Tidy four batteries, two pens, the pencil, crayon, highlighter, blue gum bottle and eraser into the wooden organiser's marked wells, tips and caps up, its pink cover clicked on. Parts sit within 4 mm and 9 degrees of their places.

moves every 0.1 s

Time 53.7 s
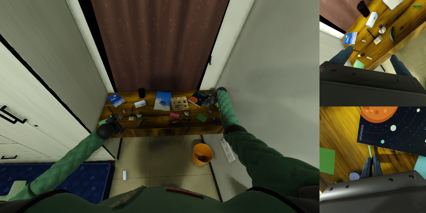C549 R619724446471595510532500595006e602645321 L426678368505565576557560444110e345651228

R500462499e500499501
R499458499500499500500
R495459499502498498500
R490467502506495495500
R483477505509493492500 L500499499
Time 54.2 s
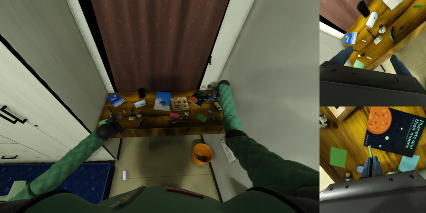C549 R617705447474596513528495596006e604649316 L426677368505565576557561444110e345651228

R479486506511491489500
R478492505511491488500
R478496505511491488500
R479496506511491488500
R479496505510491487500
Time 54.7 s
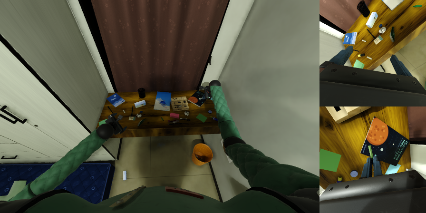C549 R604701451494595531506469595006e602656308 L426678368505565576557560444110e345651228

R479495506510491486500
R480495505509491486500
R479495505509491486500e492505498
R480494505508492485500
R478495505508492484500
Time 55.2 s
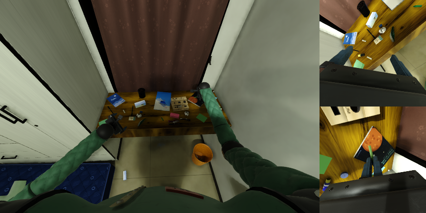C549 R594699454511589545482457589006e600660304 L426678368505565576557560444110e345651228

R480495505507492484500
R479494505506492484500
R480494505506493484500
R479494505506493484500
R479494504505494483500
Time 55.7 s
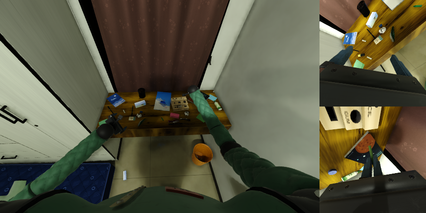C549 R582697458530576557457457579006e598661304 L427678368505565576557560444110e346651228

R480493504505494483500
R480493504504494483500
R479493504504495482500
R479493504503496482500
R479493504503496482500
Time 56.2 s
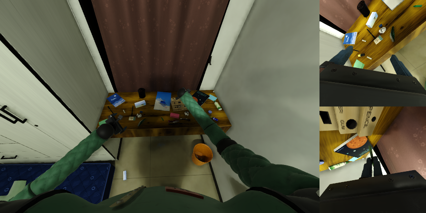C549 R569693461548557567435472571006e594660307 L427678368505565576557560444110e346651228

R480493504502496482500
R479493504502497481500
R479493504502498481500
R479496503501498482500
R483503502501499485500
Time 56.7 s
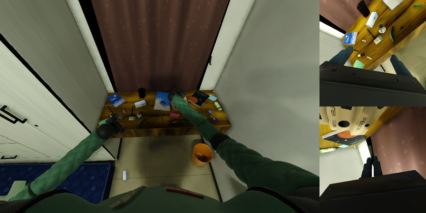C549 R558691463561536571426494567006e587657314 L427678368505565576557560444110e346651228

R487512501501499489500
R493518500500499494500
R499518500500500498500
R501513499
R501506498
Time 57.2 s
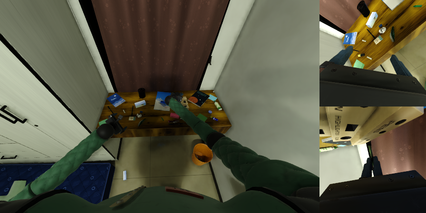C549 R555699464563531571425500566006e581657316 L427678368505565576557560444110e346651228

R501504499
R501503499
hold
hold
R501499499
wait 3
R502498499
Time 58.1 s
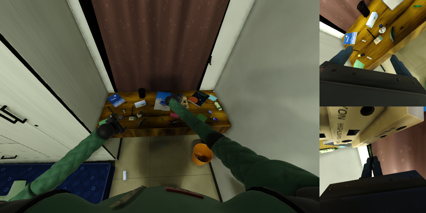C549 R555701464563531571425500566006e581657316 L427678368505565576557560444110e346651228

hold
hold
hold
R501502498
R500505497
R500507498499500500500
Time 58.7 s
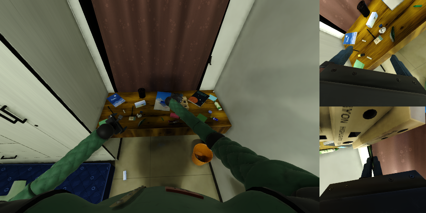C549 R555702463563531571425500566006e580657316 L427678368505565576557560444110e346651228

R501506499
hold
R501500499
hold
hold
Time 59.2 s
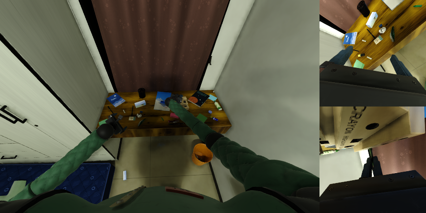C549 R555705463563532571425500566006e580657316 L427678368505565576557560444110e346651228

R501504499
R501511498
R501513498
R501511499500500500510
R501505499500500500508
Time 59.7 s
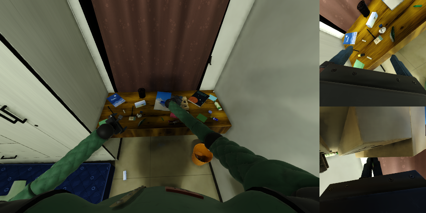C549 R555710463563531571425501566006e578657316 L427678368505565576557560444110e346651228

hold
hold
R500498498
R496494494
R493490489
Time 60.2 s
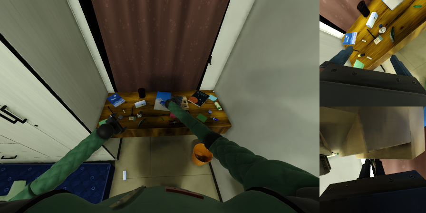C549 R554710462563532571425500566014e578658315 L427678368505565576557560444110e346651228

R496484484500502502500
R503482480499505505500
R517490478498510508500
R529499479497514510500
R535505479497515512500
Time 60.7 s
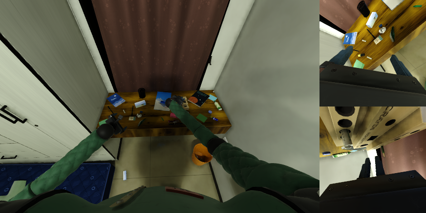C549 R560705452568541561435495576014e582662309 L427678368505565576557560444110e346651228

R534505479498516511523
R534505477498517511500
R534504478498517510500
R535504478497517509500
R534505478497517509500
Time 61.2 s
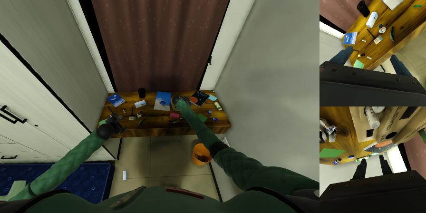C549 R578708441573557537463488592037e585665303 L427678368505565576557560444110e346651228

R534505477498518509500
R533504477498518508500
R533504478498518507500
R533504478497518506500
R533503478497519505500
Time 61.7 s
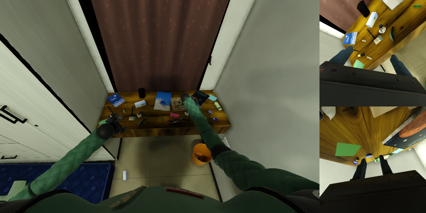C549 R594711430572568513493488599037e586666301 L427678368505565576557560444110e346651228

R533503478497519505500
R532503478497519505500
R532503477497519504500
R532503477497519503500
R532503478497519502500
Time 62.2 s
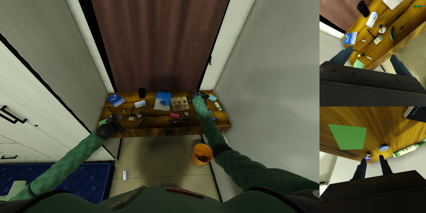C549 R611714419565574484529495595037e588665301 L427678368505565576557560444110e346651228

R530504480497518502500
R525507482497515501500
R517509487498510500500
R509509493499505500500
R504505497499502500500
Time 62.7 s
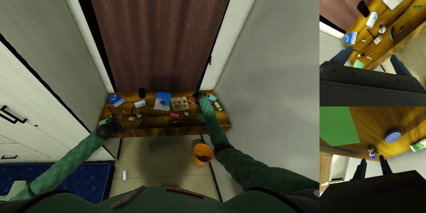C549 R624719410556574464554500584037e589664303 L426678368505565576557560444110e345651228

hold
hold
hold
R504503496500501501500
R508507494
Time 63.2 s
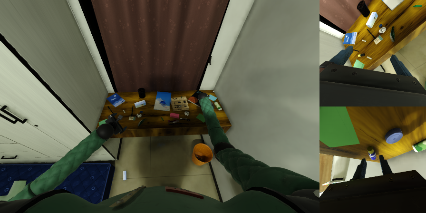C549 R625720409555574462555501583037e590663304 L427678368505565576557560444110e346651228

R510510492500501500500
R509512493501501500500
R507512494501501500500
R504509496
R502505498
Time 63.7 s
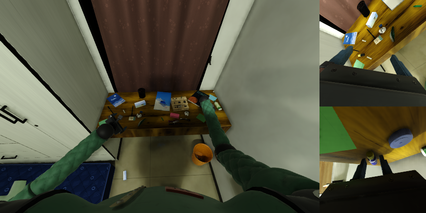C549 R628726406555574462557500582037e591664302 L426678368505565576557560444110e345651228

R500503499500500500500
R500501499
hold
R500500499500500500462
hold
hold
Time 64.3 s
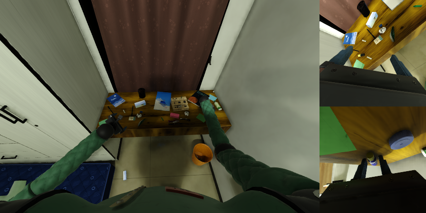C549 R628727407555574462557500582023e591664303 L427678368505565576557560444110e346651228

hold
hold
hold
R501494499e496498505
R500486500501500501500
R494477504505501501500
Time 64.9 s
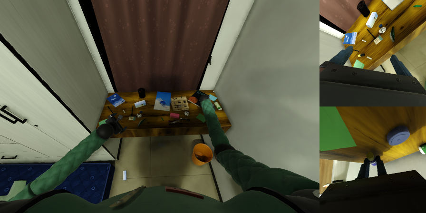C549 R628723407555575463557499582020e590664302 L427678368505565576557560444110e346651228

R489474508510502502500
R483480512514503503500
R480488515516504503500
R478493516517504503500
R477495516517504504500
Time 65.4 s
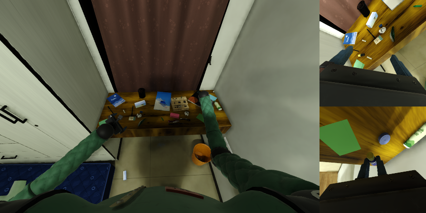C549 R617715415549586482562480576020e585668298 L427678368505565576557560444110e346651228

R478496516517505505500
R478495517517505506500
R478495516517505506500
R478495516517505507500
R477495516517505507500
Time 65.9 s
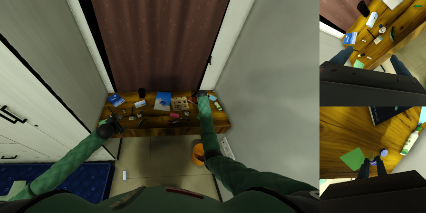C549 R605713424537592507573466560020e575671295 L427678368505565576557560444110e346651228

R478494516516505508500
R478494516516505508500
R477494517516505509500
R477494516515505509500
R477494516515505510500e477501500
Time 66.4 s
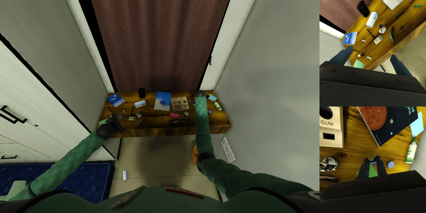C549 R592711434524592530583464542020e565674292 L427678368505565576557560444110e346651228

R478493515515505511500e477501500
R477493515514505511500
R477493516513504511500
R477493516514504512500
R477492516514504513500
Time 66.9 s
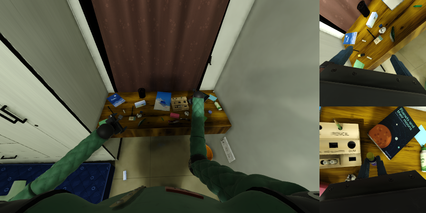C549 R579708443509585552593475526020e554675291 L427678368505565576557560444110e346651228

R477492515513504513500
R476491516512504513500
R478492515512504513500
R479493514512503513500
R481495512510502513500
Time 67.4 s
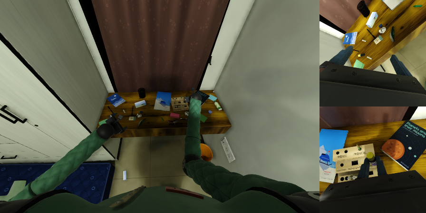C549 R568704451495573568598491517020e545674290 L427678368505565576557560444110e346651228

R486500509507502510500
R492504505504501506500
R496506501
R500504500
R501503499501500500500
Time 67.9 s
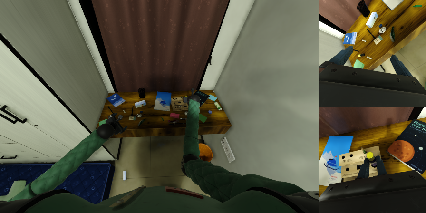C549 R564707454489567573599500515020e543674290 L427678368505565576557560444110e346651228

R501503499
hold
hold
hold
R501502499499500500500
R500506498e497497506
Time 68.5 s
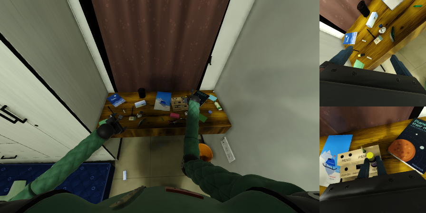C549 R564709454489568573599500515020e543674290 L427678368505565576557560444110e346651228

R500507498
R500506499
R501503499
hold
hold
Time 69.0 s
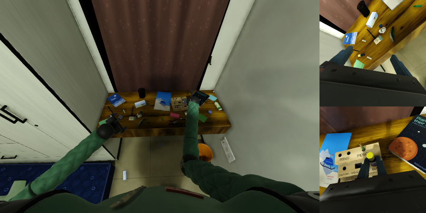C549 R563711454489568573599500515020e542674290 L427678368505565576557560444110e346651228

R501503499 L499501501499501502460
R501507499 L496504504498502505460
R501508499 L492507509496504508460
R501507499500500500510 L489510513494506511460
R501504499500500500509 L487514515492507513469
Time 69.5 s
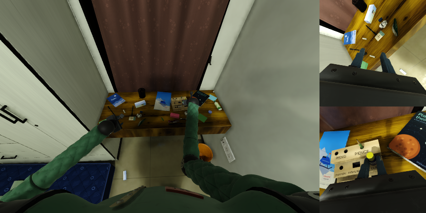C549 R563715454489568573599500515020e543674290 L423682373501571570543563436037e343648236

R501499498 L485515516491508514500
R502493495 L485514516491508514500
R502487491 L484514516491509514500
R502477488 L485514515490509513500
R503467486 L485514515490509513500
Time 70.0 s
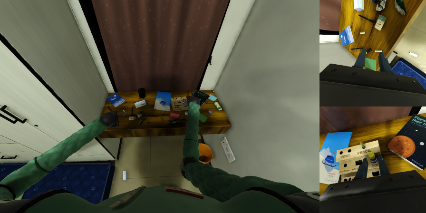C549 R564710450489568573599500514029e542675286 L415691381492581559518559421036e339642252

R505459487 L485514516490510512500
R507454488e495498501 L485515516490510512500
R513455481e497500497 L484515516489510512500
R518461472 L485514516489510511500
R523466466 L485514516488511510500
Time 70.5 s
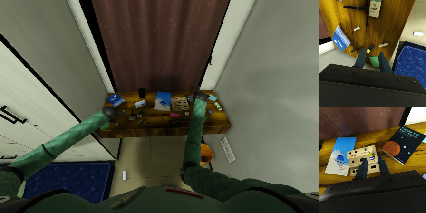C549 R570686438489568573599500514029e541677281 L405701391482589543488541410036e340638266

R524467465 L485514516488511510500
R525469464 L485513516488511509500
R525469463e508505488 L485514516488511509500
R524471464 L485514516488511509500
R524469464 L484514516488511508500
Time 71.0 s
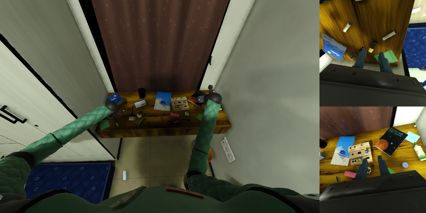C549 R582671421489568573599500514029e546681271 L397709400475593527466518408036e343635281

R524470464 L486514514489510506500
R525470464 L489515512490509506500
R525469464e512503495 L493514508493506504500
R525469464e512502496 L496511504496503502500
R525470464e515502496 L499506500
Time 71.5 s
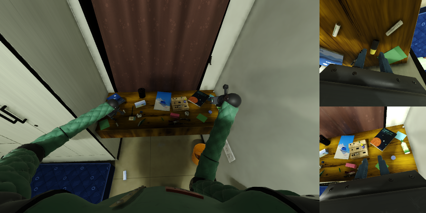C549 R594655401489568573599500514029e553683265 L391717406470594516452500412036e348635289

R524470465e517501497
R522473468e516501499
R520476472e515500501
R515483480
R510489486
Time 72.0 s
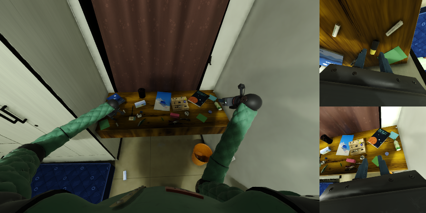C549 R604641386489567573599500514029e560684263 L391718406470594516452500412036e348635290

R505495493
hold
hold
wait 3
R502500499
hold
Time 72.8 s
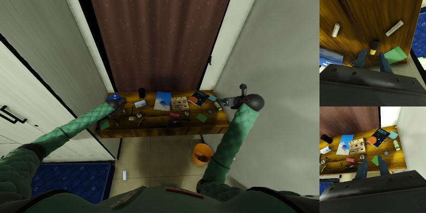C549 R605640385489568573599500515029e561684262 L391718406470594516452500412036e348635290

hold
hold
L497504500500501500500
L494510501
L494514500
L495516500
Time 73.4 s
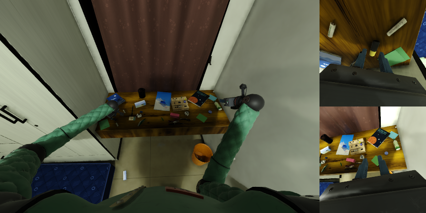C549 R605640385489568573599500515029e561684262 L389722407470594516452499412036e349636290

L497514500
L499510499
hold
L501500499
L501498499501500500464
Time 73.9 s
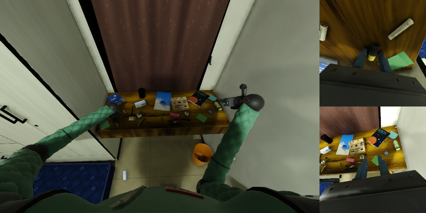C549 R605640385489568573599500515029e561684262 L387727407470594516452500412036e350638290

hold
hold
hold
hold
hold
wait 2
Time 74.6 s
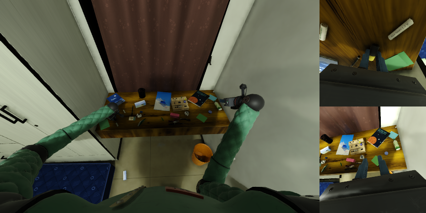C549 R605640385489568573599500515029e561684262 L388727407470594517452500412019e350638289

L501492499
L502485498
L509477495500496500500
L519474491499492500500
L531482487499487500500
